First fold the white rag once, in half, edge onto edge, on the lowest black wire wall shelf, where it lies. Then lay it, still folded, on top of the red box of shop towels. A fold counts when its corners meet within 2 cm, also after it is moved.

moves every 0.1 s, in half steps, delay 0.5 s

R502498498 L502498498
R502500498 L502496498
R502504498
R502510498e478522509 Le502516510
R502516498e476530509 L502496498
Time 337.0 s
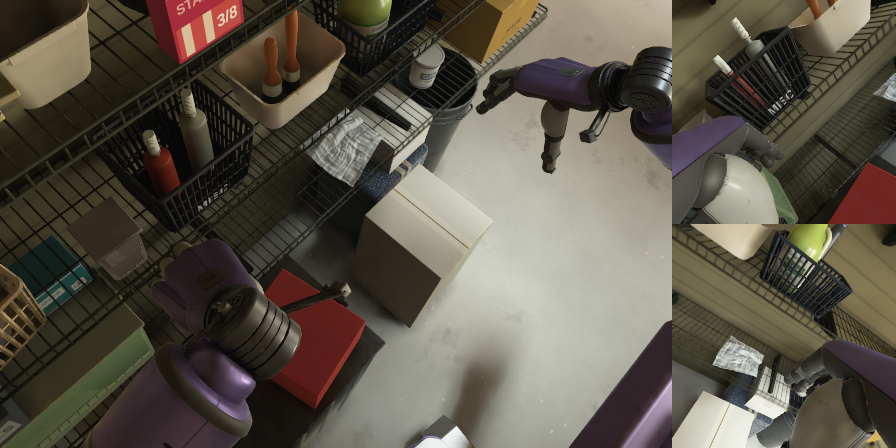C562 R623747440500600500441500580168t526482716i537682718m507683719r478684713l451681680e737744382 L472738334500600500559500420168t526519716i537318718m507317719r478316713l451319680e422699212

R500522498e476534511 Le502524514
R502522500e478534511 Le502524516
R502526498e476538511 L502496496e502526518
R502530498e478542511 Le502528518
R502534498e478546511 L502496498e502530518
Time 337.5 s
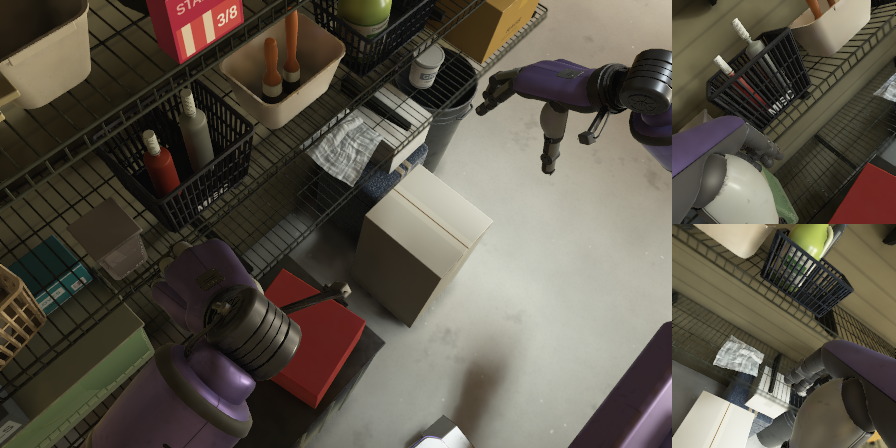C562 R623749440501600500441500580168t526482716i537682718m507683719r478684713l451681680e737747382 L472738333500600500559500420168t526519716i537318718m507317719r478316713l451319680e422700212

R502538498e478550513 Le502532520
R502540500e478550513 Le501530522
R502542498e476554513 Le501534524
R502542498e478552513 Le501534524
R502542498e478552513 Le501534524
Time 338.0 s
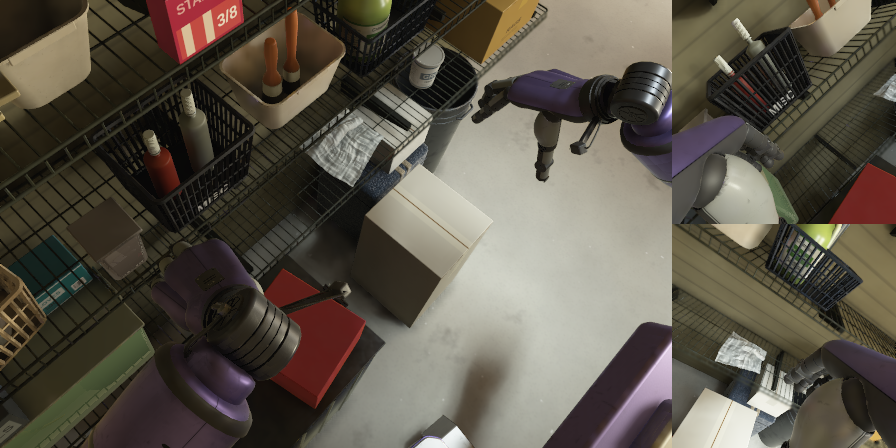C562 R623756440500600500441500580168t526482716i537682718m507683719r478684713l451681680e737753383 L472738334500600500560500420168t526519716i537318718m507317719r478316713l451319680e422703214

R502542498e478554513 Le501534524
R502544498e478554513 Le501534522
R502542498e478552513 Le501534524
R502540498e480550514 Le501534524
R502536498e478548515 Le501534524
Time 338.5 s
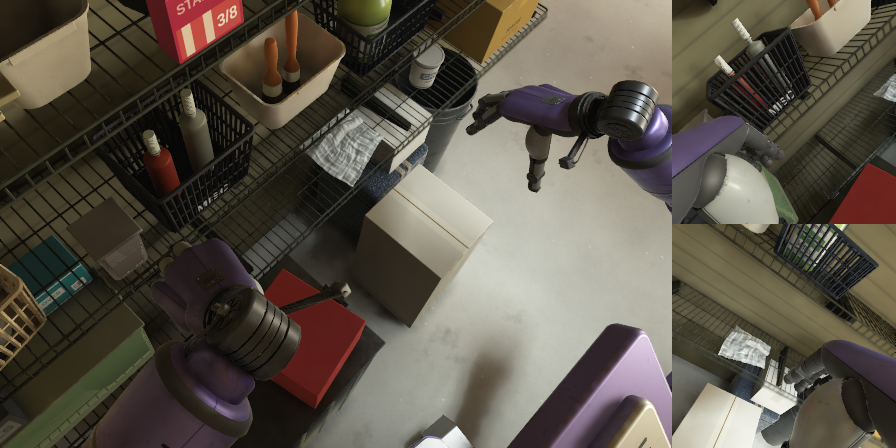C562 R623768440500600500441500580168t526482716i537682718m507683719r478684713l451681680e737765384 L472738334500600500560500420168t526519716i537318718m507317719r478316713l451319680e422709217

R502534498e478546515 Le501534522
R502530500e480542514 L502500498e502530520
R502526498e482536512 Le502528518
R502522498e482534512 L502500498e500526518
R502518498e482530510 Le500524516
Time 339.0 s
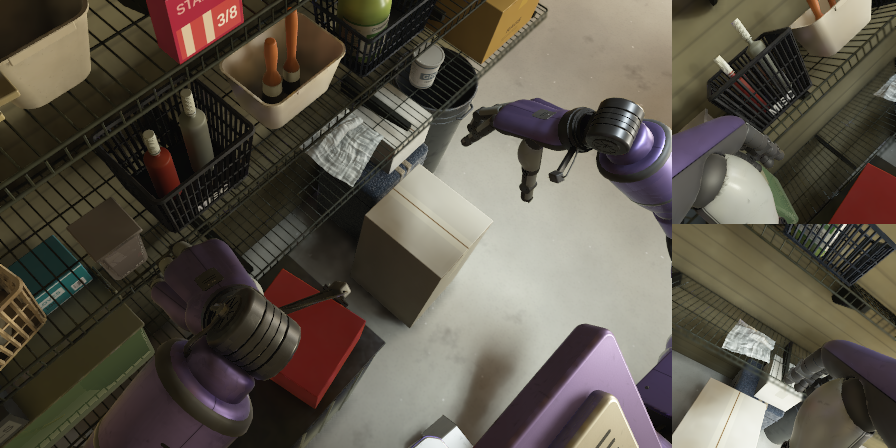C562 R623780440500600500441500580168t526482716i537682718m507683719r478684713l451681680e737777385 L472738334500600500560500420168t526519716i537318718m507317719r478316713l451319680e422716221

R502514498e482524510 Le500522514
R502508498e484518508
R502504498e484514508 L502500498
hold
hold
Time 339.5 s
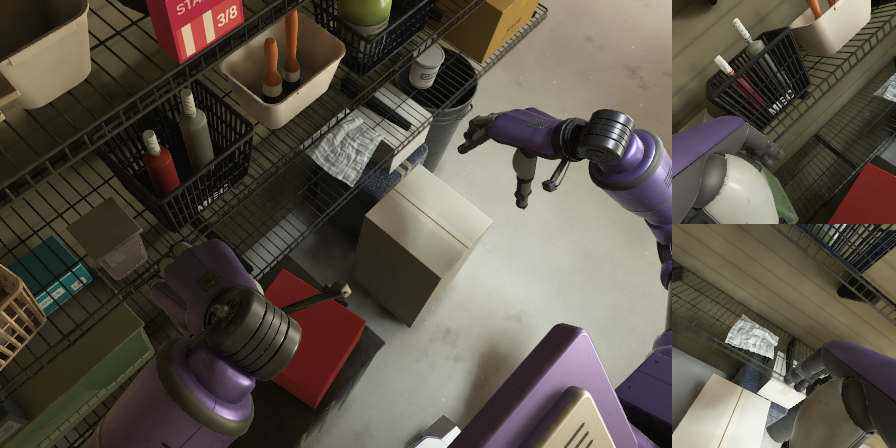C562 R623787440500600500441500580168t526482716i537682718m507683719r478684713l451681680e737786387 L472738334500600500560500420168t526519716i537318718m507317719r478316713l451319680e423720225

hold
R484508508502496502500t500502501i500498501m500498500r500498500l500498501 L500484486e498490488
R466518517504492504500t500510501i500489501m500489500r500489500l500492504 L497466474e499466468
R445530527506488506500t500512501i500487501m500488500r500488500 L495442460e501442446
R429538536510486510500t500514501i500489500m500488500r500488500 L495432452e503448452
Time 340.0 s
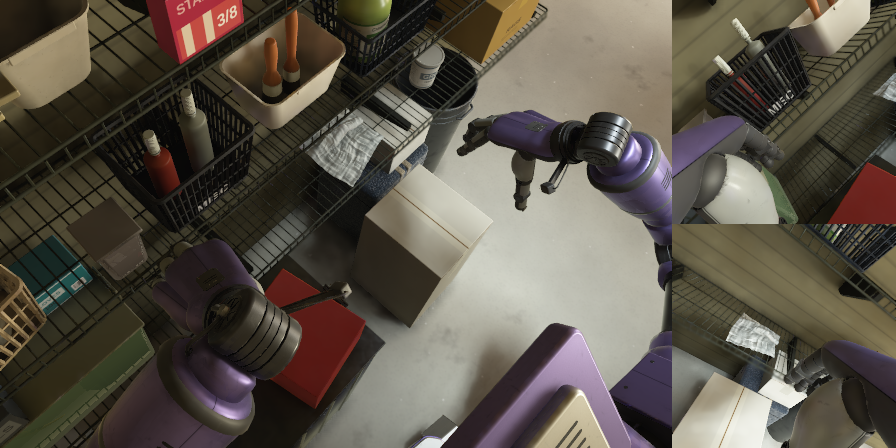C562 R623789440500600500441500580168t526482716i537682718m507683719r478684713l451681680e737788387 L472738334500600500559500420168t526519716i537318718m507317719r478316713l451319680e423722226

R419544542510484512500t500513500i500489500m500488500r500488500l500498501 L495420446e503462462
R415544544512482512500t500512500i500489500m500488500r500488500 L495416442
R413546546514482514500t500512500i500489500m500488500r500488500l501498501 L493416440
R413546548514484516500t500512500i500490500m500488500r500488500 L491416442
R415544546514484516500t500511500i500489500m500488500r500488500l500498501 L493416440
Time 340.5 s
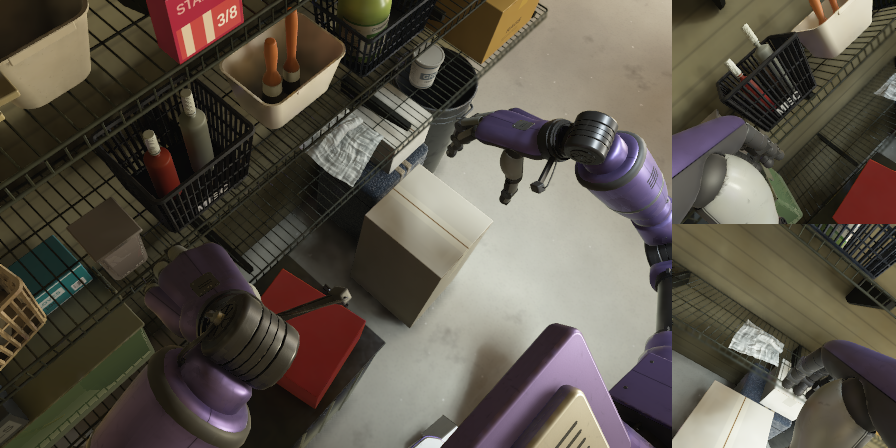C562 R614794445498600502435497576151t526493718i537669720m507672719r478672713l451673684e733792388 L471730328500600499560499420168t526519716i537318718m507317719r478316713l451319680e423713219

R415544546514486516500t500510500i500489500m500488500r500488500l500497502 L493416440e512468482
R415544544514486514500t500509500i500489500m500488500r500488500l500497502 L495422444e517452460
R419544542512488510500t500509500i500489500m500488500r500488500l500493503 L495426448e523440441
R427538542508492508500t500509500i500488500m500488500r500488500l500490504 L497438456e523446445
R435534538506494504500t500508500i500488500m500488500r500488500l500493503 L497454466e519462458
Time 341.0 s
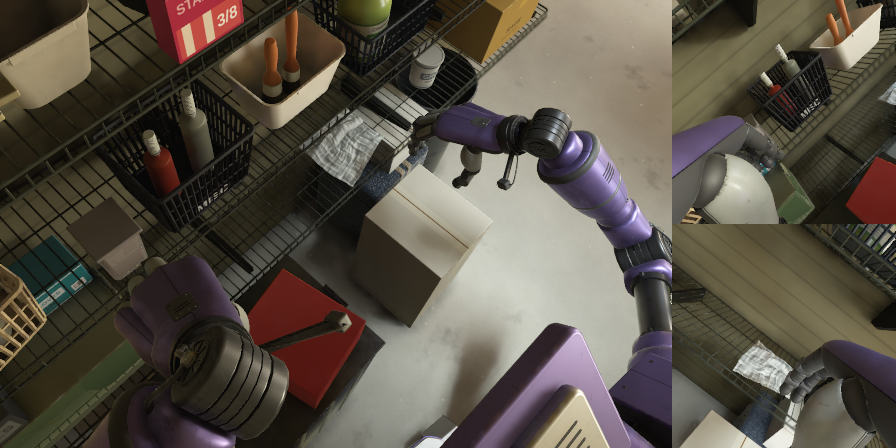C562 R591806458488599508424486563111t526514718i537651720m507651719r478652713l452671685e720803391 L469708313500600501559501420168t526519716i537318718m507317719r478316713l451319680e424702208

R439534539504496500500t500508500i500494500m500495500r500495500l501491502 L498476484e508484480
R439534539502498498500t500508500i500494500m500495500r500495500l501488501
R437532538500500496500t500502500i500498500m500499500l500489500 L500498498
R439532539500500494500t500503499i500494499m500496499r500497500l499486498
R445526533502500494500t500499500i500498500m500498500l499494500
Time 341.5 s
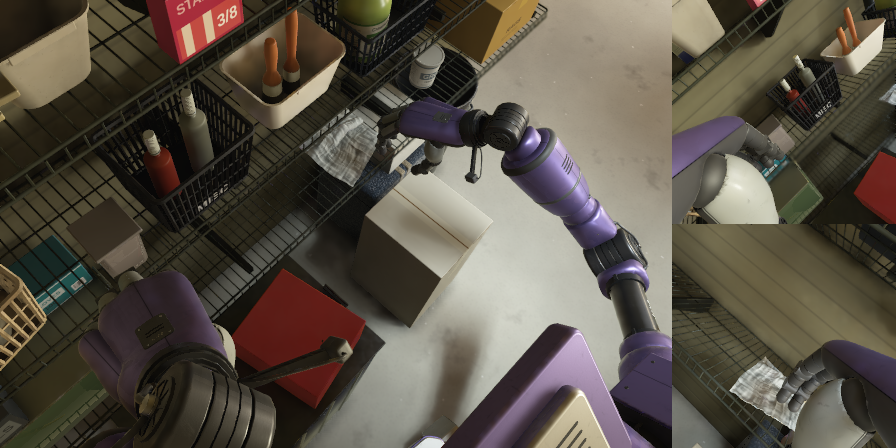C562 R570817471482598510417479552076t526529718i537632720m507631719r478631713l451661690e704810393 L467690300500600499559499420168t526519716i537318718m507317719r478316713l451319680e430688194

R457520525504500496500t500503500l500499500
R476510513t500503500l500493500
R492502504506502502500t500501500i500499500l500489499
Rt501511498i500493498m500496499l500490500
R502498498t500501500i500500499m500499500l500499500
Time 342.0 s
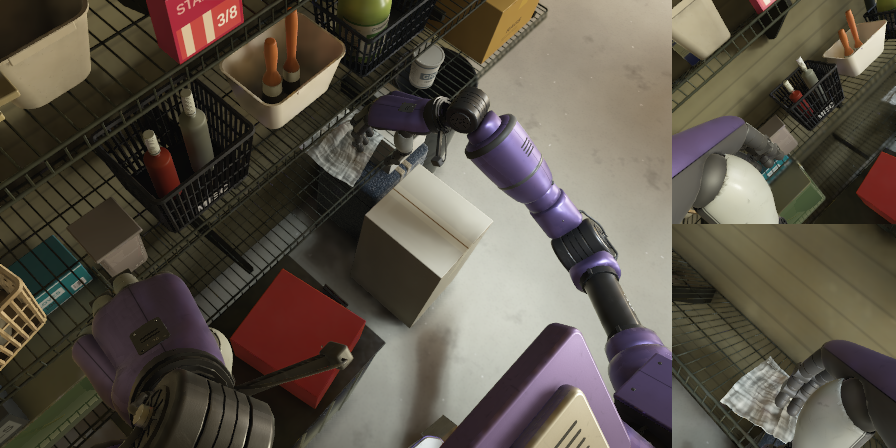C562 R554827481488599504414488549060t526537717i536623719m507624719r478624713l452639691e683807397 L467688299500600500560500420168t526519716i537318718m507317719r478316713l451319680e431684190

Rt499500500i500503500m500501500l500498500
Rt499496501i500504501
hold
L504496496
hold
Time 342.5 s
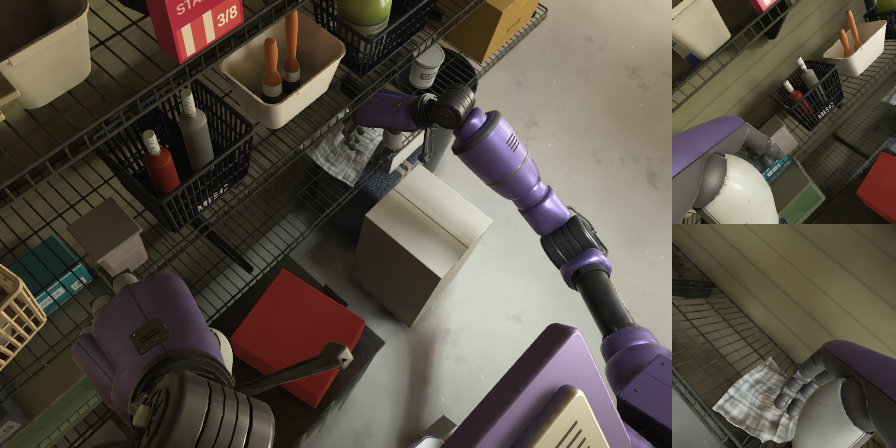C562 R550829484490599506414488549049t527544717i536619718m507621719r478624713l452629691e676806398 L467688299500600500560500420168t526519716i537318718m507317719r478316713l451319680e431684190

hold
hold
R506502510496500494500
R514508520492502488500
R515512524490502484500
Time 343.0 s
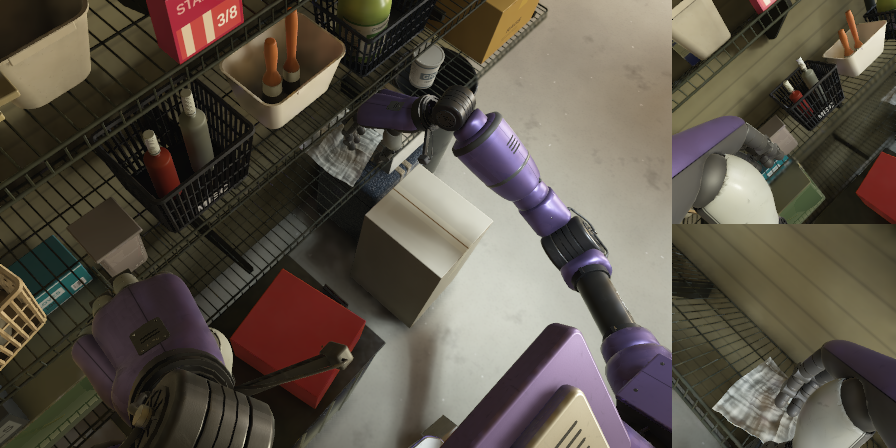C562 R550829484490599506414488549057t526540717i537623719m507623719r478624713l452628691e676806398 L467688299500600500560500420168t526519716i537318718m507317719r478316713l451319680e431684190

R513514522492500484500
R508514512496500488500
R504514504500502494500
R502514500502502496500
R502514498
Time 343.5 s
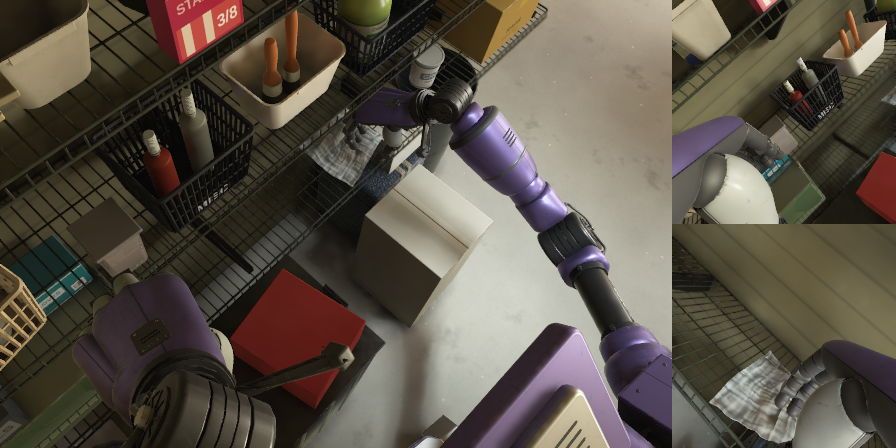C562 R552831487495600502414495550057t526540717i537623719m507623719r478624713l452628691e673803399 L467688299500600500560500420168t526519716i537318718m507317719r478316713l451319680e432684190

R510508488500506498500
R520502480500510500500
R527504475500514500500
R531502473500514498500
R531502471498514498500
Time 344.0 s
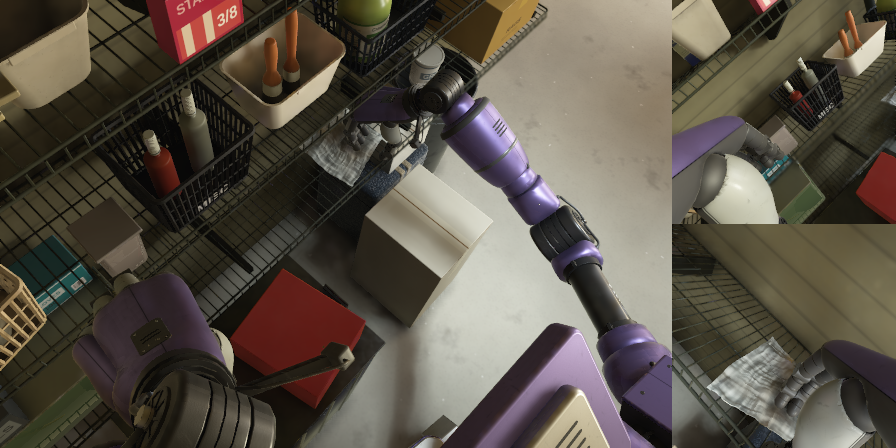C562 R554835489504600497414505550057t526540718i537623719m507623719r478624713l452628691e666798401 L467688299500600500560500420168t526519716i537318718m507317719r478316713l451319680e431684190

R531502473496514498500i501500500
R529502475496514498500
R523502479496510498500
R514502488496506496500
hold
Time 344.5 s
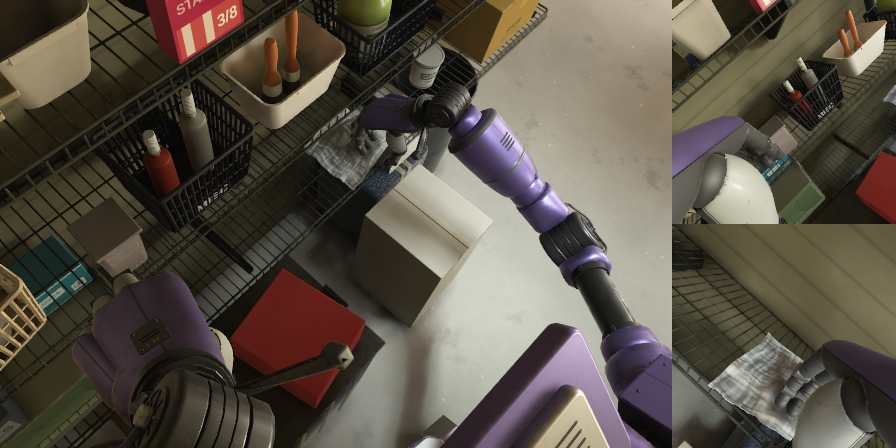C562 R559836484503600499420503560057t526540718i536623719m507623719r478624713l452628691e674803399 L467688299500600500559500420168t526519716i537318718m507317719r478316713l451319680e432684190

hold
R502502498496498498500
Ri499500501
hold
hold
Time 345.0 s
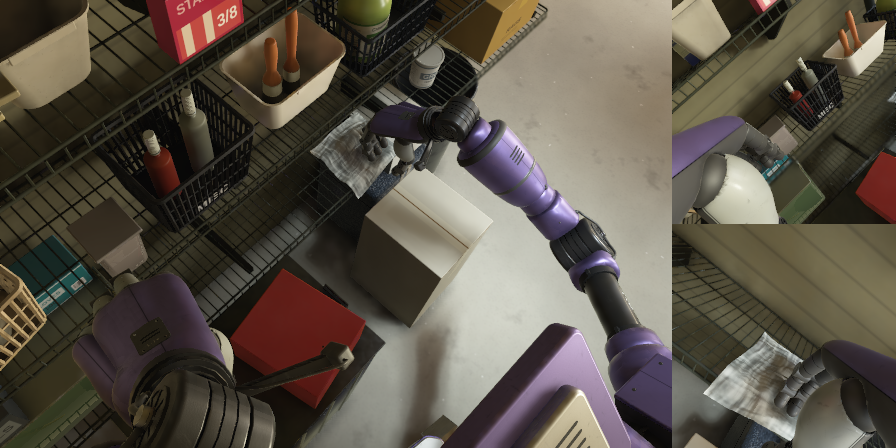C562 R564836479503600499426503568057t526540718i537623719m507623719r478624713l452628691e682807397 L467688299500600500560500420168t526519716i537318718m507317719r478316713l451319680e431684190

R504504496502506502500
R506502492506510506500e512516492
R506500490514506514500
R508496490521502523500i500500499
R506502486523498527500
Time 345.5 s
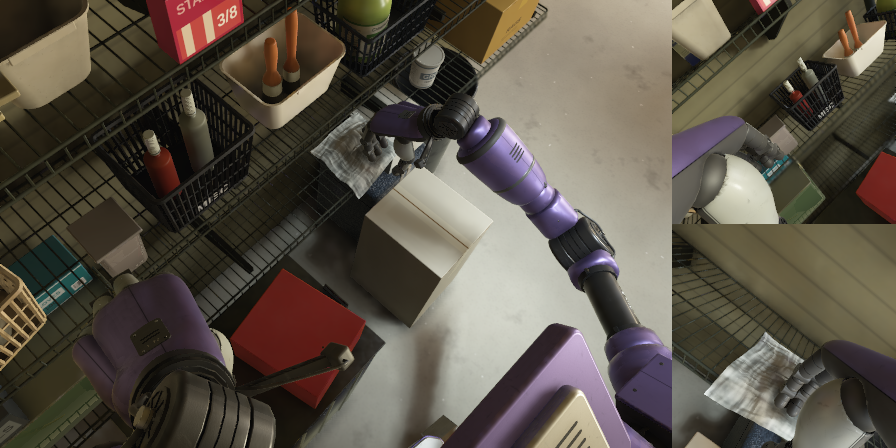C562 R564835479503600497426504567057t526540718i537623720m507623719r478624713l452628691e681806398 L467688298500600500560500420168t526519716i537318718m507317719r478316713l451319680e431684190

R506510486523498529500
R504516488523498527500
R504518488523498527500
R504516488523498529500
R502518488523496529500
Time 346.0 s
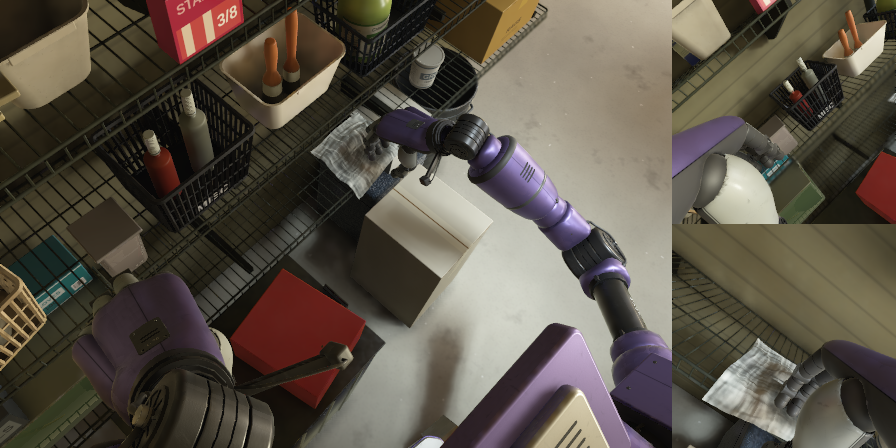C562 R564835478490599511430485570057t526540718i536623719m507623719r478624713l452628691e692813394 L467688299500600500559500420168t526519716i537318718m507317719r478316713l451319680e432684190

R498520492523498527500
R494522494523498527500
R492522494523498527500
R494520496523498529500
R494516496523498529500
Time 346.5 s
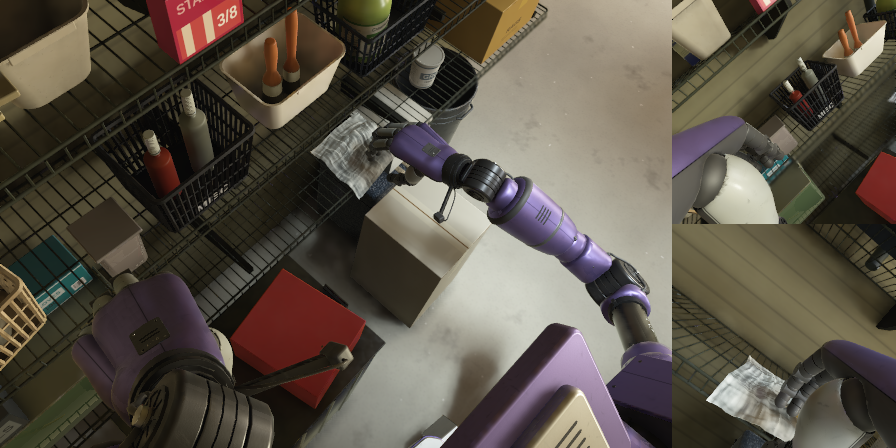C562 R563838476465588534437452560057t526540718i536623719m507623719r478624713l452628691e712828379 L467688298500600500559500420168t526519716i537318718m507317719r478316713l451319680e431684190

R494512496523500527500
R498498496521502525500
R502484496518502520500
R504468498510502512500
R502462500
